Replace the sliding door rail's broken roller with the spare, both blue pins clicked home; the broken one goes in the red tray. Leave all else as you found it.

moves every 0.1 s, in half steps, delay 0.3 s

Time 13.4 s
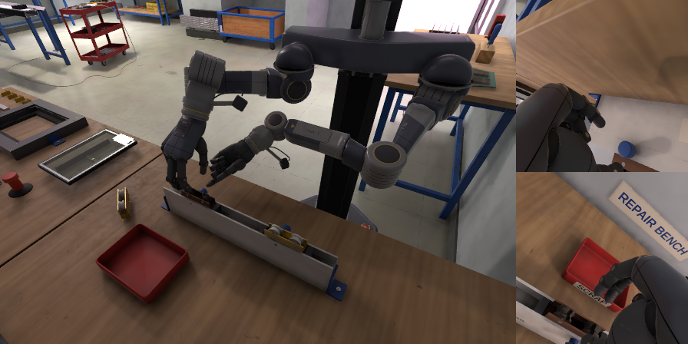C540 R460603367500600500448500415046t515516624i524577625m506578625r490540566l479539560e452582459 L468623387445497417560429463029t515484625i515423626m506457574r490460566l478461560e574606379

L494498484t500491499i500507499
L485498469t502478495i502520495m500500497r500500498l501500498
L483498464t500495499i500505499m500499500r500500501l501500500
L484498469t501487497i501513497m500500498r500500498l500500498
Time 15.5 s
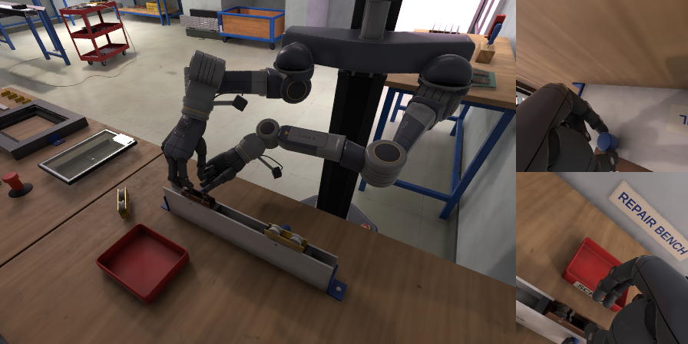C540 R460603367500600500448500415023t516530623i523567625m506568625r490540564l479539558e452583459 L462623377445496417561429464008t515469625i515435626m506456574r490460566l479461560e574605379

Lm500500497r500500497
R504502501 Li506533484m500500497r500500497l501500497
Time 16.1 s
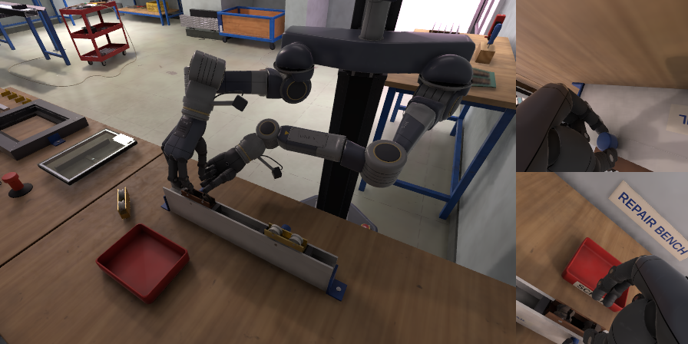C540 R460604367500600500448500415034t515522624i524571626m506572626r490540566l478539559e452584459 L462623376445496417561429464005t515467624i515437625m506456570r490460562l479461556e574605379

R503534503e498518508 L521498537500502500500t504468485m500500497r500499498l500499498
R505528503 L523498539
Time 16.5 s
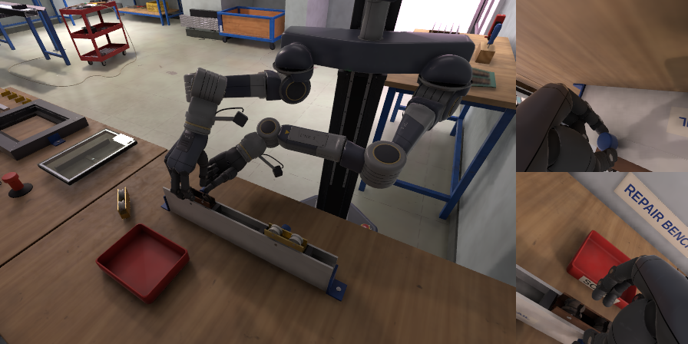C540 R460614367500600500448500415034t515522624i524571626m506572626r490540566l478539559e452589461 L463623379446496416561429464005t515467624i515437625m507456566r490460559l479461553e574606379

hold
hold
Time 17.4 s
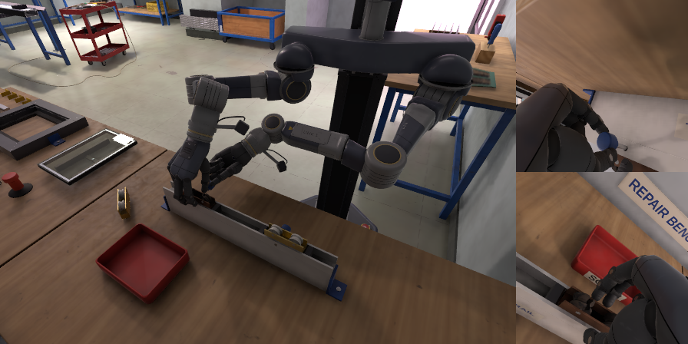C540 R460617367500600500448500415027t515526624i524567626m506568626r490540566l478539559e452590461 L466623383445496416561429463006t515467624i515437625m507455563r490458556l478458551e574606380

Rt500504500i499498499m500499499 Lt502482494i501520493
Rt500502499i499495498m500498499 Li501519493
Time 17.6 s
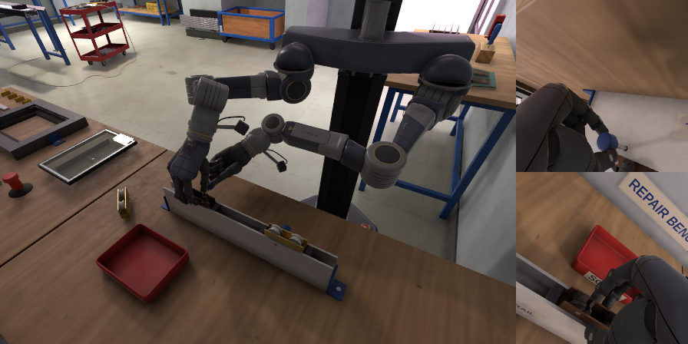C540 R460617367500600500448500415022t515528624i524564626m506565626r490540566l478539559e452590461 L466623383445496416561429463006t515467624i517437626m507455563r490457556l478458551e574606379

Rt501509498i498493498m500496498r500500498l501500499 Lt502483494
Rt502515495i498489497m500492497r500500497l501500497 Li503518494
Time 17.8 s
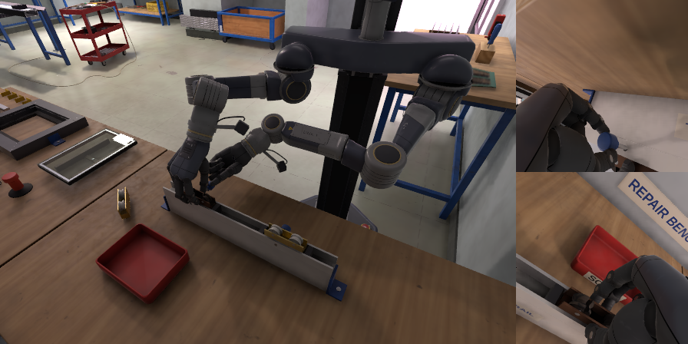C540 R460617367499600500448500415019t515529625i524563626m506563626r490540566l478539559e452590461 L466623383445496416561429463006t515468624i516437625m507455563r490457556l478458551e574606379

Rt502517495i498489497m500492497
Ri499488496m500492497r500500497l501500497
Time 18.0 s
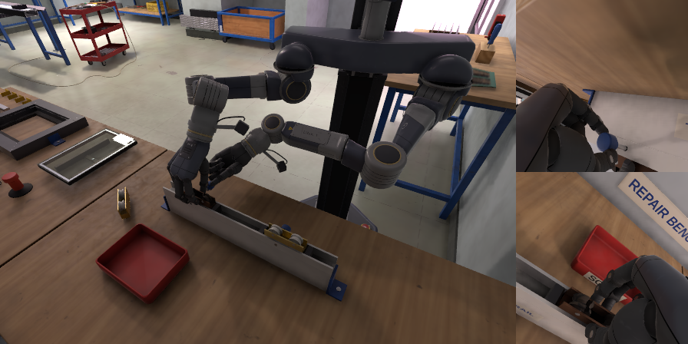C540 R460617367500600500448500415019t515529624i524563626m506563625r490540565l479539559e452590461 L466623383445496416561429463007t515468624i515437625m507455563r490457556l478458551e574606379

Rr500500497l501500498
R503488503l501500498 L506498508
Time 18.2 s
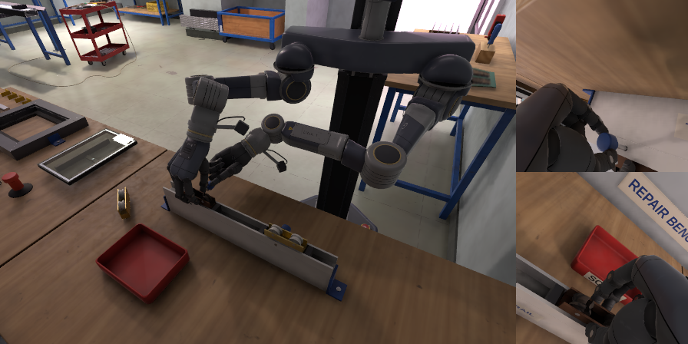C540 R460617367500600500448500415017t515530624i524562626m506563625r490540563l479539557e452590461 L466623383445496416561429463007t515468624i515437625m507455563r490457556l478458551e574606379

R503472503r500500497l500500498 L515498521
R504456501 L517498523
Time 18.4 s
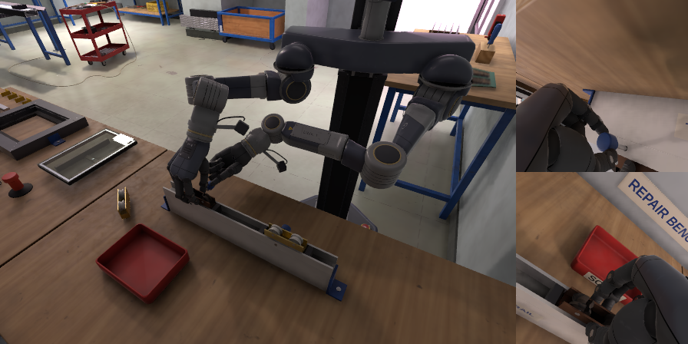C540 R460617367499600500448499415017t515530624i525562626m507562625r490540562l479539556e452590462 L466623383445496416561429463007t515468624i515437625m507455563r490457556l478458551e574606379

R504448501r500501497l500500498
R497450495500504500500
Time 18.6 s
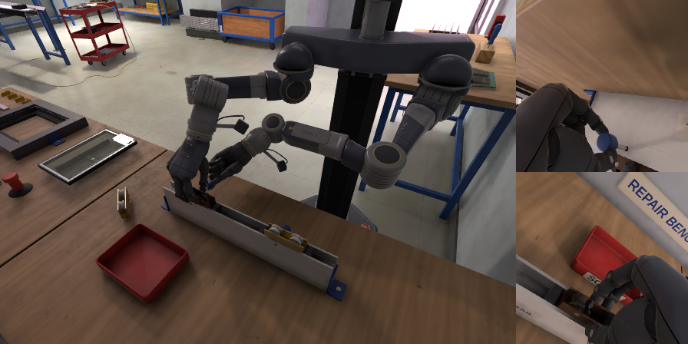C540 R460614367500600500448500415017t515530624i525562626m507562625r490540560l479539555e452589461 L467623385445497416561429463007t515468624i515437625m507455563r490457556l478458551e574607380

R484456483500510500500e504470476
R468476465500514500500r499501499l500501499e506472469
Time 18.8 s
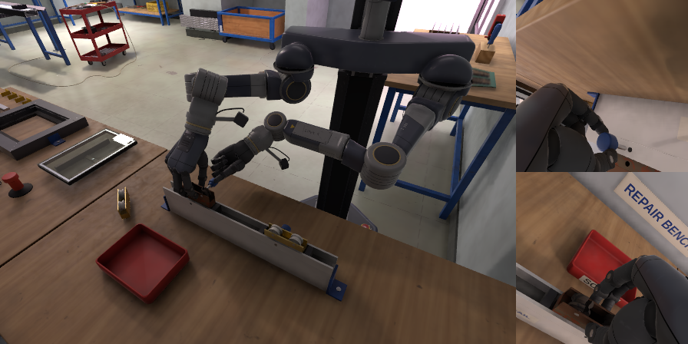C540 R460609367500600500448500415017t515530624i525561626m507562625r490540559l479539553e452587460 L468623386445496416561429463007t515468624i515437625m507455563r490457556l478458551e574607380

R450504447500516500500 Le498494499
R440524436500516500500
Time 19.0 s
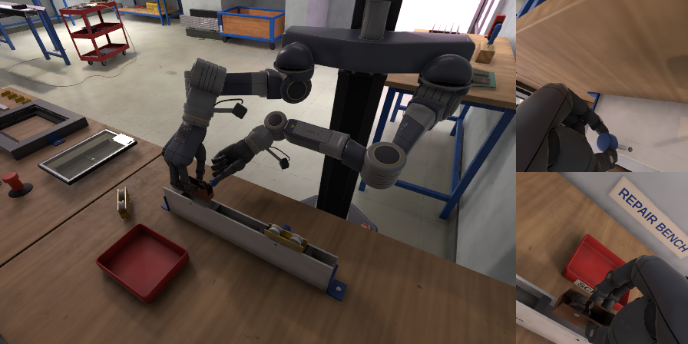C540 R458604365500600500445500417017t515530624i525561626m507562625r491541558l479539553e453583457 L468623386445496416561429463007t515468624i515437625m507455563r490457556l478458551e574607380

R436530435499516502500t502517495r500501499l500501499
R436530435499518502500
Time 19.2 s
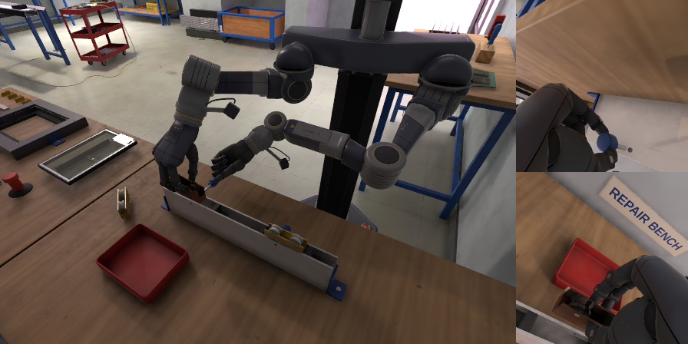C540 R453605360500600500440500420017t515530624i525561626m507562625r490541557l479540552e453581453 L468623386445496416561429463007t515468624i515437625m507455563r490457556l478458551e574606380

R437530434498518501500 Lt502484495i503517494
R442532439498516501500e523504436
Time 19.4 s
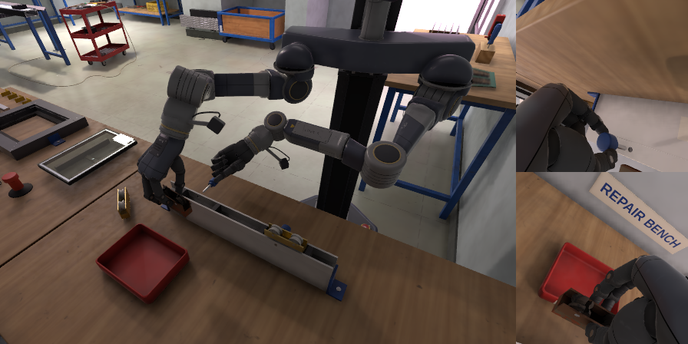C540 R445608352500600501435501424017t515530624i525561626m507562625r490541557l478540552e455582447 L468623386445496416561429463007t515468624i515437625m507455563r490457556l478458551e574606379

R451534450499514502500
R468536467499512502500
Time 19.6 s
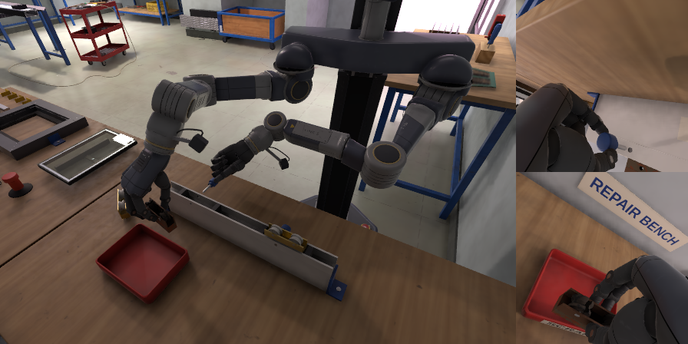C540 R438612345500600500430501428017t515530624i525561626m507562625r490542556l478541551e457584439 L468623386445496416561429463007t515468624i515437625m507455563r490457556l478458551e574606379

R485538486498508501500
R497526497498506501500
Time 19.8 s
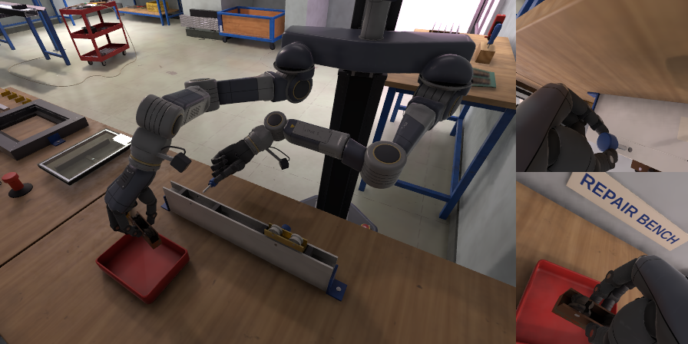C540 R432615339500600501426501432017t515530624i525561626m507562625r490542556l478541551e460583433 L468623386445496416561429463007t515468624i516437625m507455563r490457556l478458551e574606379

hold
R504498501499500502500
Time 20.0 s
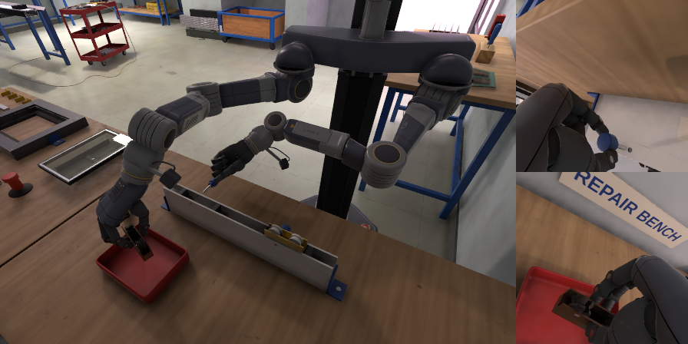C540 R430620337500600500424500435017t515530624i525561626m507562625r490542556l478541551e461586431 L468623386445496416561429463007t515468624i516437625m507455563r490457556l478458551e574606380

hold
hold
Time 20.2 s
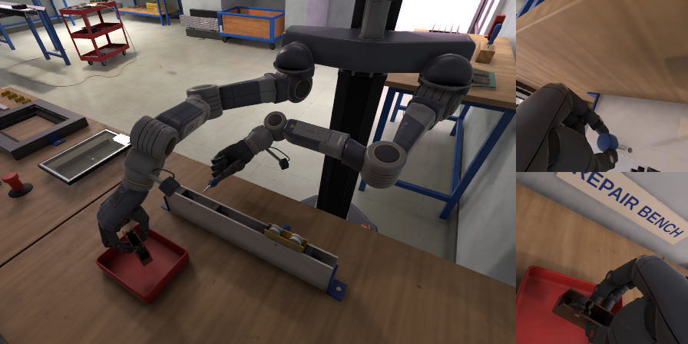C540 R430622337500600500423500436017t515530624i525561626m507562625r490542556l478541551e461586431 L468623386445496416561429463007t515468624i516437625m507455563r490457556l478458551e574606380

R503516503
R503536503
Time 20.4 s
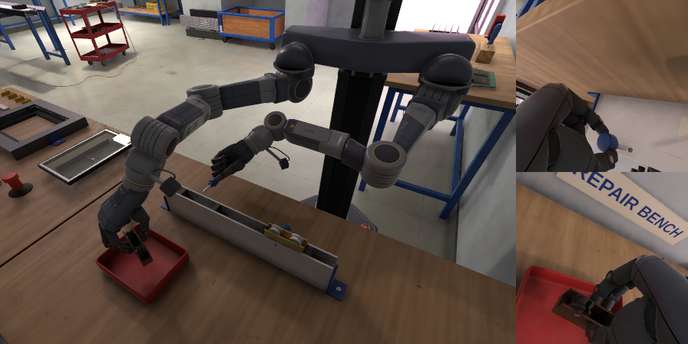C540 R430621337500600500423500436017t515530624i525561626m507562625r490542556l478541551e461586431 L468623386445496416561429463007t515468624i516437625m507455563r490457556l478458551e574606380

R502540501
R504532501
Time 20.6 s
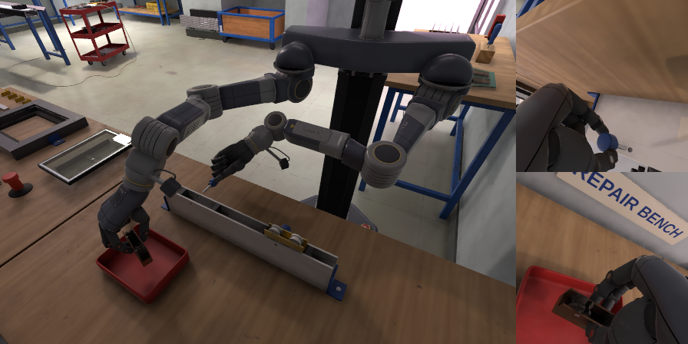C540 R430623337500600500423500436017t515530624i525561626m507562625r490542556l478541551e460587431 L468623386445496416561429463007t515468624i516437625m507455563r490457556l478458551e574606380

R504528501
R503524503500500500500e499506502
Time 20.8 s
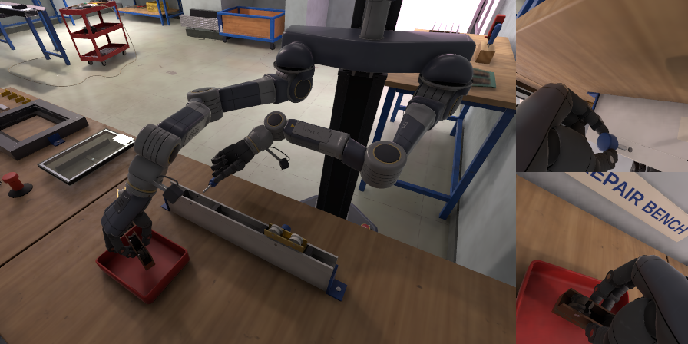C540 R430628337500600500423500436017t515530624i525561626m507562625r490542556l478541551e460590432 L468623386445496416561429463007t515468624i516437625m507455563r490457556l478458551e574606380

R504512501e501502496
hold
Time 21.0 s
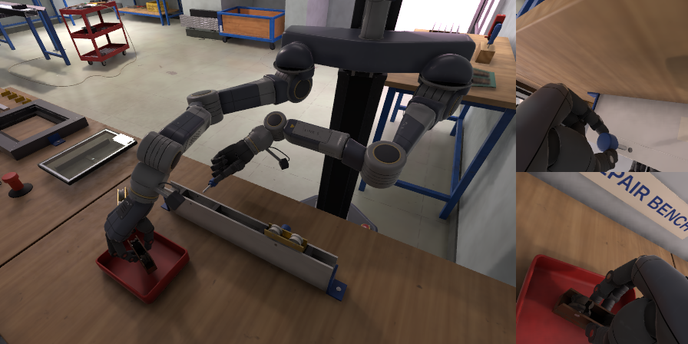C540 R430631337500600500423500436017t515530624i525561626m507562625r490542556l478541551e460592432 L468623386445496416561429463007t515468624i516437625m507455563r490457556l478458551e574606380

hold
hold
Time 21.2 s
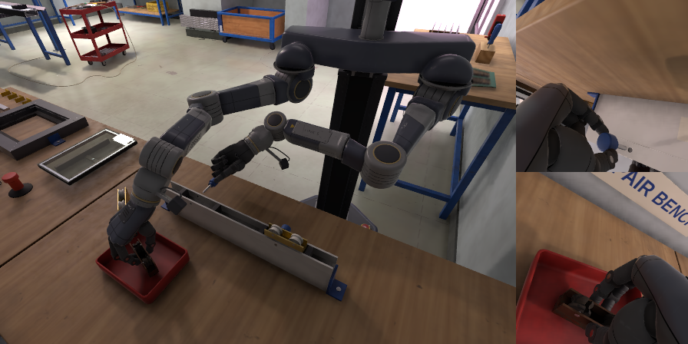C540 R430633337500600500423500436017t515530624i525561626m507562625r490542556l478541551e460592432 L468623386445496416561429463007t515468624i516437625m507455563r490457556l478458551e574606379

R503498503t502509498i499495499m500496499
Rt500501500i500499500m500499500
Rt500498500i500501500m500501500
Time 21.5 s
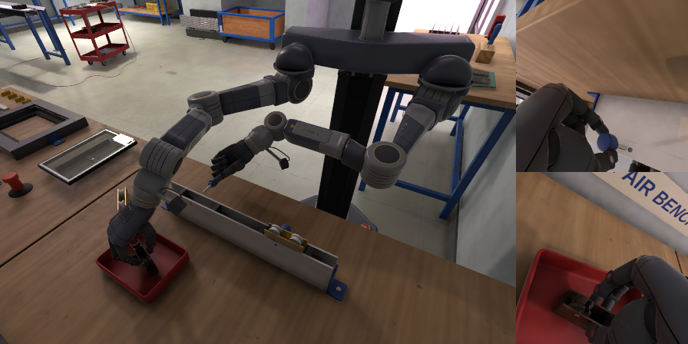C540 R430633337500600500423500436017t515530624i525561626m507562625r490542556l478541551e460592432 L468623386445496416561429463007t515468624i516437625m507455563r490457556l478458551e574606379

Rt500497500i500503500m500503500
R502500501t500497500i500504500m500504500
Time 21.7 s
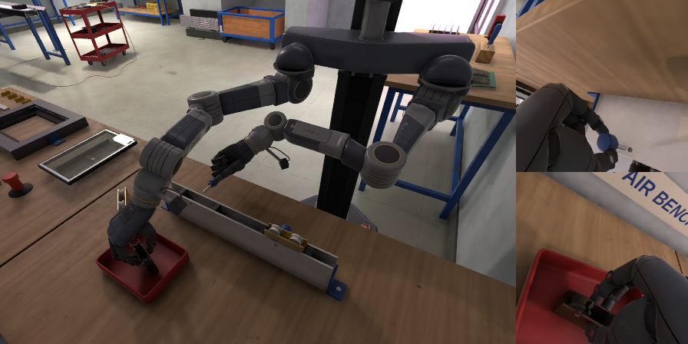C540 R430633337500600500423500436018t515529624i525562626m507563625r490542556l478541551e460592432 L468623386445496416561429463007t515468624i516437625m507455563r490457556l478458551e574606379

Rt500493500i500510500m500508500r500499502l500499502
Ri499510499m500508500l501498503
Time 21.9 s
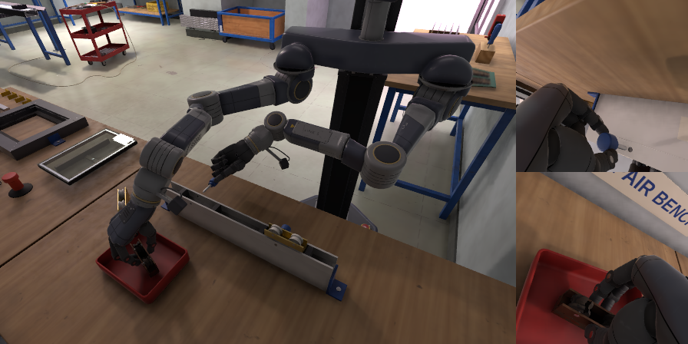C540 R430633337500600500423500436021t515527625i525563626m507564625r490542556l478541551e460592432 L468623386445496416561429463007t515468624i516437625m507455563r490457556l478458551e574606379

Ri499507499r500499506l501499505
Rr500499504
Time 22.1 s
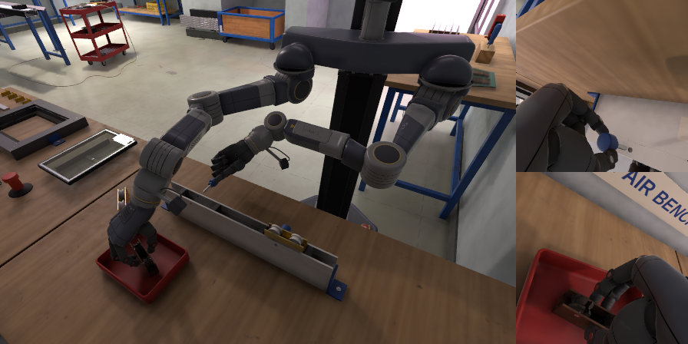C540 R430633337500600500423500436027t515525625i525567626m507567625r490542557l478541551e460592432 L468623386445496416561429463007t515468624i516437625m507455563r490457556l478458551e574606379

Rl500500502
R501484502r500500502l500500502
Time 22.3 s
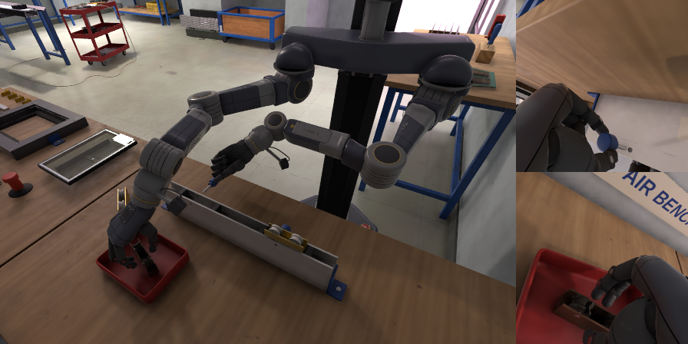C540 R430633337500600500423500436037t515521624i524573625m507572625r490541559l479539554e460592432 L468623386445496416561429463007t515468624i516437625m507455563r490457556l478458551e574606379

R501462502m499500500r500500502
R500442506500502500500r500500502l500500502
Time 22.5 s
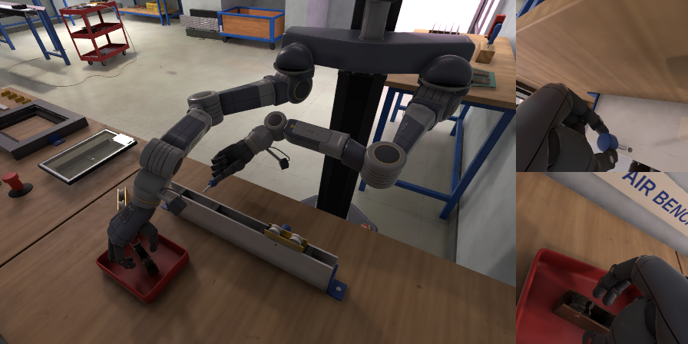C540 R430633337500600500423500436038t515520624i524574625m507573625r490540562l479540556e460592432 L468623386445496416561429463007t515468624i516437625m507455563r490457556l478458551e574606379

R497430512500508500500r500500502l500500502
R483440533500512500500r500500502
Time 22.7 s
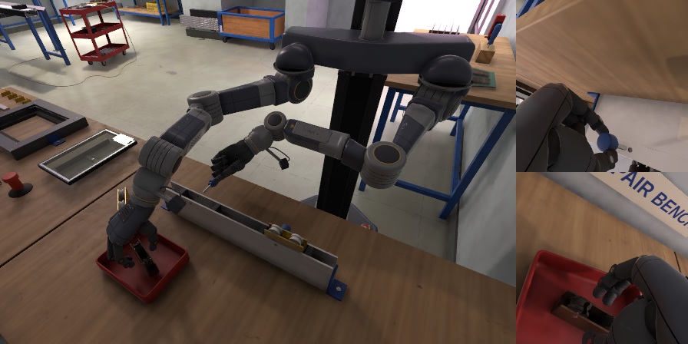C540 R430630337500600500423500436038t515520624i524574625m507573625r490540563l479539557e460591432 L468623386445496416561429463007t515468624i516437625m507455563r490457556l478458551e574606379

R465466561500514500500r500500502e481484539
R452486580500514500500e474490559
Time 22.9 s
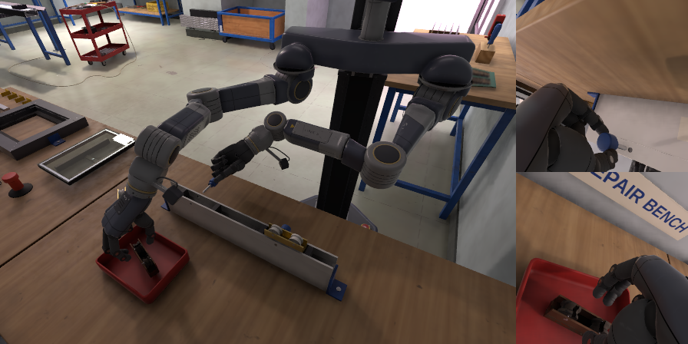C540 R429623338500600500422500438038t515520624i524574625m506573625r490540564l478539558e460587432 L468623386445496416561429463007t515468624i516437625m507455563r490457556l478458551e574606379

R448492586500514500500
R448494586500514500500
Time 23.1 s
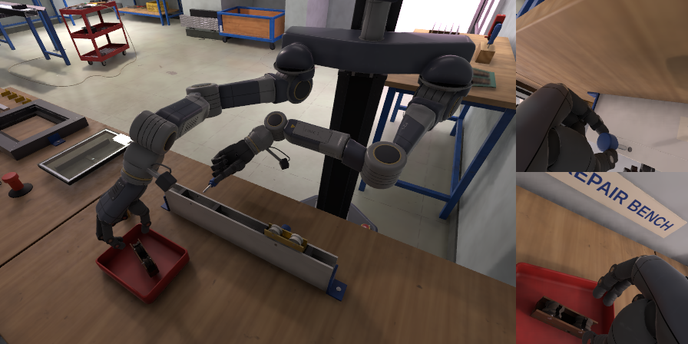C540 R426619344500600500419500442038t515520624i524574625m506573625r490540565l478539559e458585436 L468623386445496416561429463007t515468624i516437625m507455563r490457556l478458551e574606379

R448494586500514500500
R449494584500514500500
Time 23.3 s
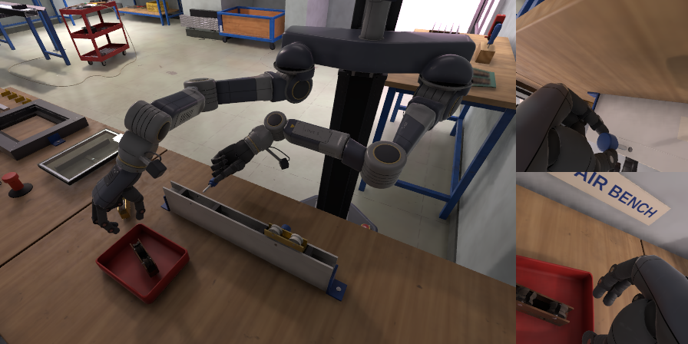C540 R420618353500600500416500446038t515520624i524574625m506573625r490540566l478539559e455585444 L468623386445496416561429463007t515468624i516437625m507455563r490457556l478458551e574606380

R451494584500514500500e491498558
R454496579502514501500
